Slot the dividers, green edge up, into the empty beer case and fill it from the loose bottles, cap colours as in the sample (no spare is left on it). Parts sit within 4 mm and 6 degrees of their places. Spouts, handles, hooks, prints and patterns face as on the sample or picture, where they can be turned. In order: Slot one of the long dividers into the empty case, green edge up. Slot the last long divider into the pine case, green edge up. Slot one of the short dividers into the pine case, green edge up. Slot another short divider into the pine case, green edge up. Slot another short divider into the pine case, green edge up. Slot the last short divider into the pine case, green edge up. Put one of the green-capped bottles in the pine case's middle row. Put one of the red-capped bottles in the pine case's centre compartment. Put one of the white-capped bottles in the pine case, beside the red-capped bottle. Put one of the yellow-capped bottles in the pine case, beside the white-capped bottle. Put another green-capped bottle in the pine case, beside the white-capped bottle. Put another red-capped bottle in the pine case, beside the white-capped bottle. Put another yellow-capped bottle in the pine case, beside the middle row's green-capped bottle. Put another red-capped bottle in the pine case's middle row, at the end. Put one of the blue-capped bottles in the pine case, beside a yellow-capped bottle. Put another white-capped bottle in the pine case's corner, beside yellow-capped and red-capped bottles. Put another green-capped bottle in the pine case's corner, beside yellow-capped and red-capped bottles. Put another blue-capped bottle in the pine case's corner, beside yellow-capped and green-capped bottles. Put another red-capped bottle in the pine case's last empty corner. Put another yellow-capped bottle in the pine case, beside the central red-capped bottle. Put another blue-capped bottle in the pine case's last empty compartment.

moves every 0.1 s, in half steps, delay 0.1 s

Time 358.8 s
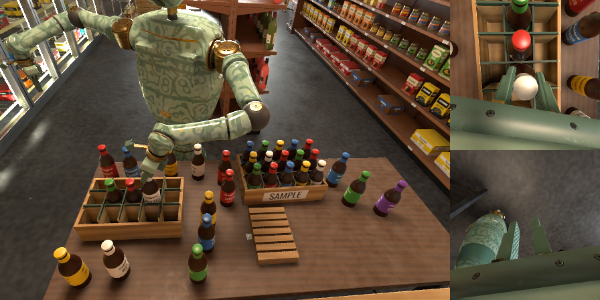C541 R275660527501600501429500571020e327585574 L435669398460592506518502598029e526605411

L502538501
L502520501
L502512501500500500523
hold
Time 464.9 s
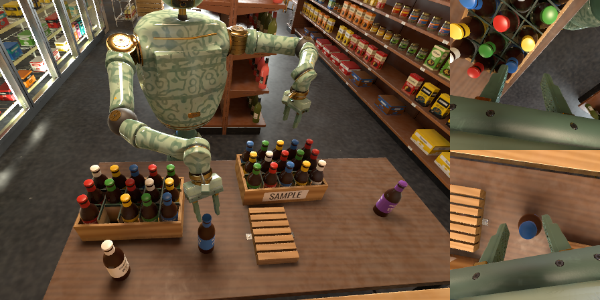C541 R495667361519591463411500454052e420619416 L575647466500600500450500587052e592590536

R500524500
R500548500
R500558500
R500552500
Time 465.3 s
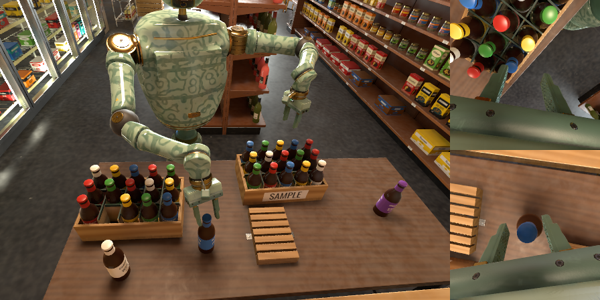C541 R495674361519591463411500454052e420621417 L575647466500600500450500587052e592590536

R499534502
R499512502500500500460
R499504502500500500460
R499502502500500500468
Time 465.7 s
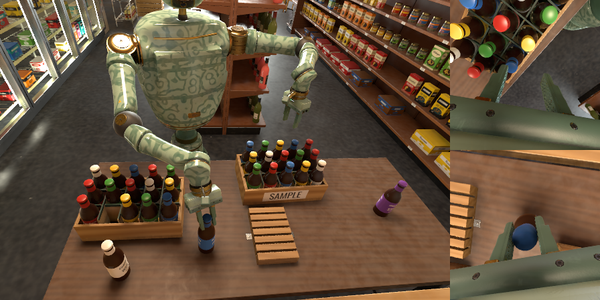C541 R495680361519591463411500454029e422624418 L575647466500600500450500587052e592590536

hold
R500498500
R499474502
R499442502500498500500
R500406500498486499500e477462477
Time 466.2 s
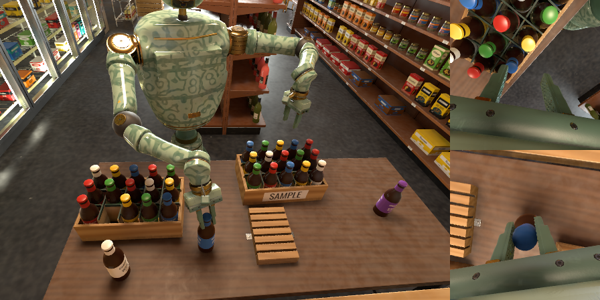C541 R495678361519591464411500454030e421623418 L575647465500600500450500587052e592591536

R499384502498472499500
R486380505498464499500
R472386506498462499500
R455394508498462499500
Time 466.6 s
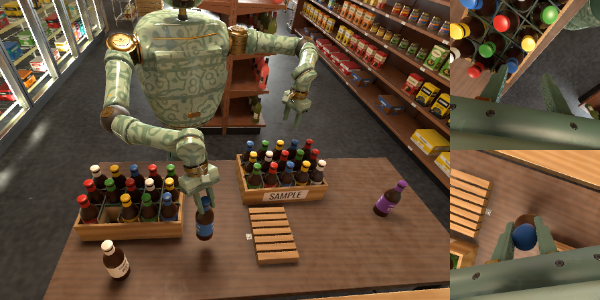C541 R491653362526592470425500434030e412613412 L575647466500600500450500587052e592590536

R442400513497464498500
R433404514497464498500
R429408516498462499500
R426412516498462499500
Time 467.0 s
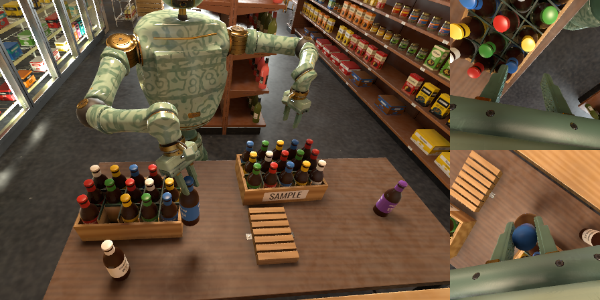C541 R480636365533591477443500418030e401608410 L575647466500600500450500587052e592590536

R421418517498462499500
R412430518498462499500
R403448520498462499500
R394466521498464499500
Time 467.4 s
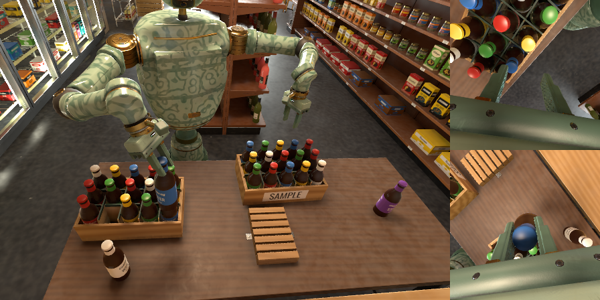C541 R462622368538592487468500405030e386601411 L575647466500600500450500587052e592590536

R390482523498464499500
R389490522498462499500
R389494522498462499500
R387494524497462500500
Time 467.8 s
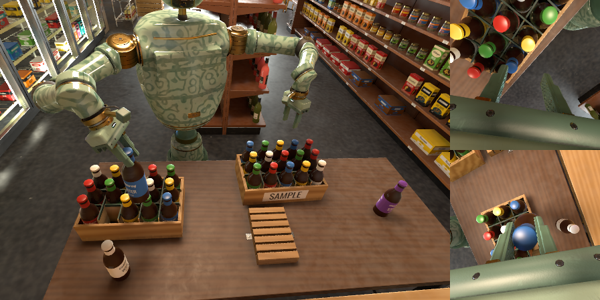C541 R435620373541591500498501400030e365599419 L575647466500600500450500587052e592590536

R389496525499462502500
R393506523500462500500
R401524522498462499500
R431556517498464499500
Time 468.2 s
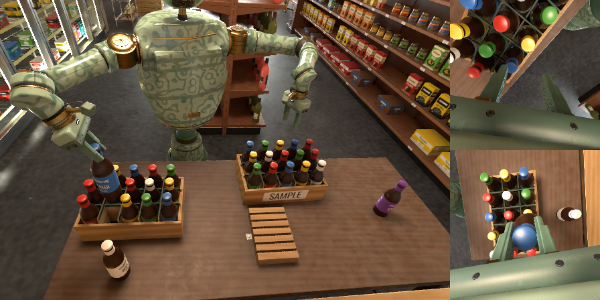C541 R415622377540591510523501403030e355597426 L575647466500600500450500587052e592590536

R464582510500464500500
R486582505500470503500
R496564505500478503500
R499532504502488501500
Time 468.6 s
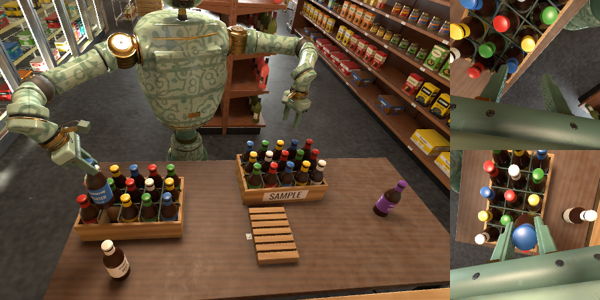C541 R408640379536591519547500412029e351603430 L575647465500600500450500587052e592590536

hold
hold
hold
hold
hold
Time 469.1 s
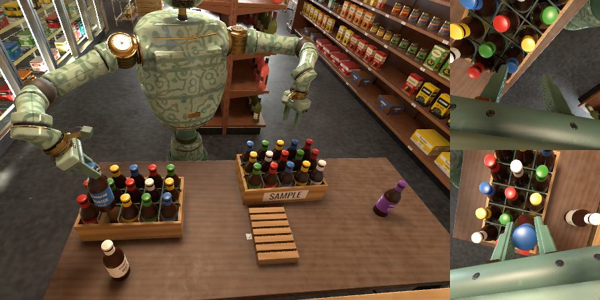C541 R408641379535591520549501413029e352603430 L575647465500600500450500587052e592590536

hold
R499494504
hold
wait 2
R500518500500502500500
